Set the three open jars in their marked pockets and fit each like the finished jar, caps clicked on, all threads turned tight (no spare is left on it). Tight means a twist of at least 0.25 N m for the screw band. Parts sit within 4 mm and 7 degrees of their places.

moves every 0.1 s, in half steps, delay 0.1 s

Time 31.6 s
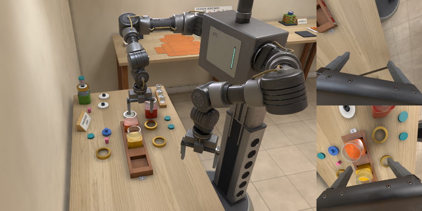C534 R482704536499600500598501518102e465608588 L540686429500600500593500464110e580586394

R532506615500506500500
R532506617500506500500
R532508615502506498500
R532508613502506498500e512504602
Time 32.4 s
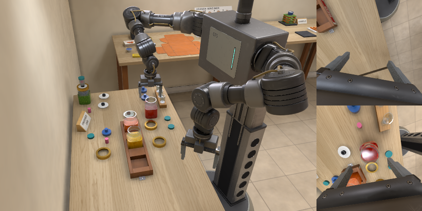C534 R493706576499600499599501511102e469611625 L541686429500600500593500464110e581586394

hold
hold
hold
hold
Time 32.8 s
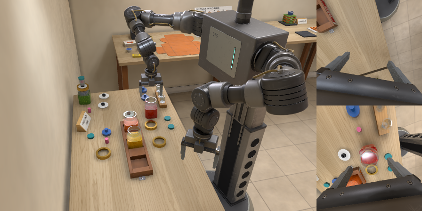C534 R493706577500600500599500512102e470611626 L540686429500600500593500464110e581586394

hold
R500524500500494500500
R500552500500488500500
R500574500
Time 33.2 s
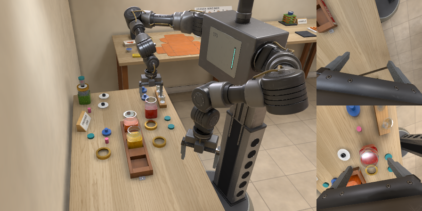C534 R493711577500600500599500515102e470614626 L541686429500600500593500464110e580586394

R500580500500496500500
R500580500
R500574502e506548494
R500558500
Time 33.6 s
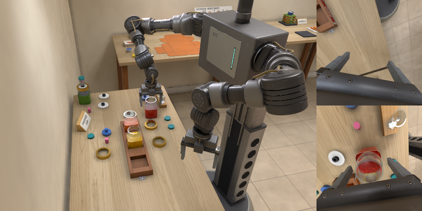C534 R493726577500600500599500517102e471626625 L540686429500600500593500464110e580586394

R500538500500500500466
R500518500500504500500
R500506500500508500500
hold
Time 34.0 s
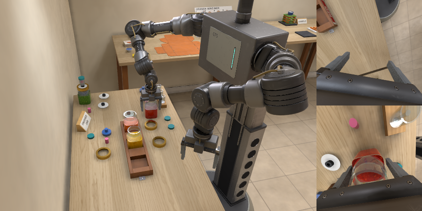C534 R493731577500600500599500515079e471629624 L540686429500600500593500464110e581586394

R500500500
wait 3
R500500500500500500490
hold
hold
R500468500
R502434496
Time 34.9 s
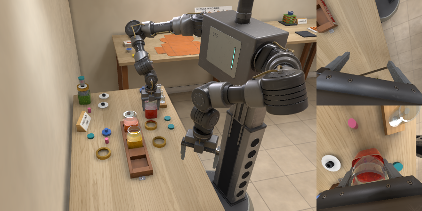C534 R493731577500600500599500514074e471628624 L541686429500600500593500464110e581586394

R511410480
R525408459
R538428431500498500500e473456403
R545452407e474472369
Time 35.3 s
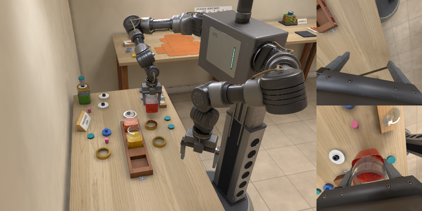C534 R496715572500600500599500513074e467618616 L540686429500600500593500464110e580586394

R546470394500496500500e483484351
R540472387e495482350
R534474389e505476360
R528472389500498500500
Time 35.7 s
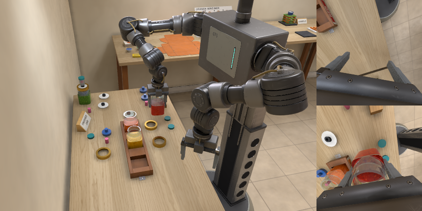C534 R504710552500600500599500515074e465615587 L540686429500600500593500464110e580586394

R520472387498496500500e520466385
R510474386e526456393
R498474386498496500500e527456409
R488472386e529466421
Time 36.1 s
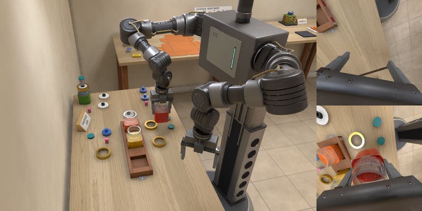C534 R507705530500600500599500517074e470608565 L541686429500600500593500464110e580586394

R480472385500496500500e528474429
R470474391e530482435
R462480393e532486437
R454484394498498502500e532490441
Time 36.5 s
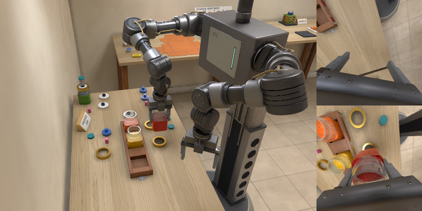C534 R503701507500600501598500519074e476604552 L540686429500600500593500464110e581586394

R444492396498496502500e536498439
R437504402e540506437
R433520410498498500500
R433530418498498502500
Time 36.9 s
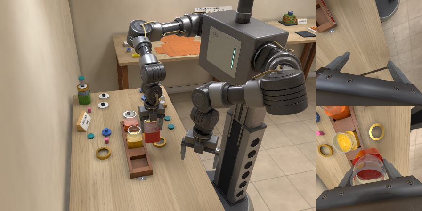C534 R492701487500600501598500521074e484605540 L540686429500600500593500464110e580586394

R442540436
R456536454500498502500
R475522477
hold
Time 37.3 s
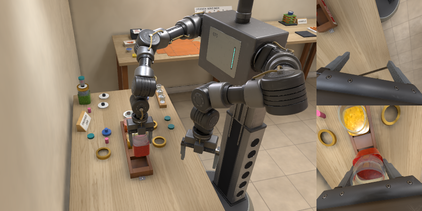C534 R482708475500600500597500522074e492613530 L540686429500600500593500464110e580586394

R498498502
hold
hold
R500520502
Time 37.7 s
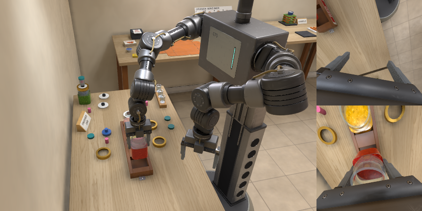C534 R481709474500600500597500523074e493613529 L540686429500600500593500464110e580586394

R500542502
R500554502
R498544500
R500532500
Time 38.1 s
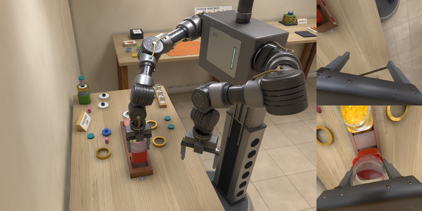C534 R481717474500600500597500522074e495620528 L540686429500600500593500464110e580586394

R502522502
R502522502
R500526500
R500528502
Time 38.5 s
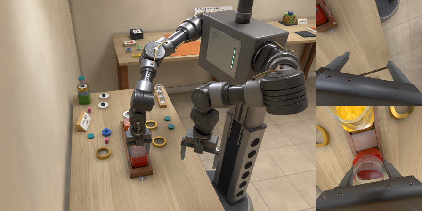C534 R481723474500600500597500523074e497625527 L541686429500600500593500464110e580586394

R500522502e510528496
R500510502
hold
hold
